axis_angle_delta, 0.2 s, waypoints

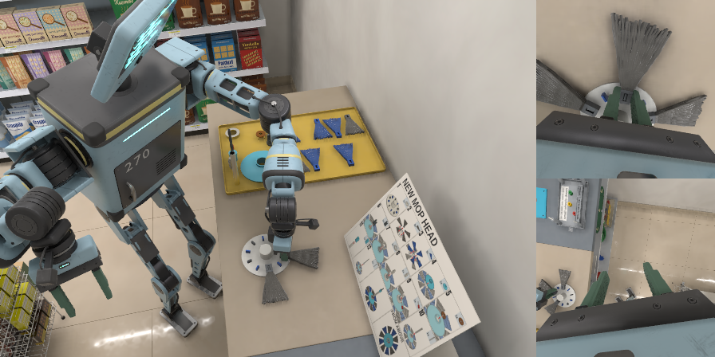R 437 -423 356, 32 -14 -94, -39 -92 0, 60. L 555 54 19, 1 0 -100, 47 -88 1, 19. Base. Camera 966 -489 1073, -44 53 -73, 80 60 -5

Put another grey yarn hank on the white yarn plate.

right position: 0.0 0.0 0.0
left rotation: -0.77 0.59 0.25 0.1; gripper: 3.4
base: 0.0 0.0 0.0
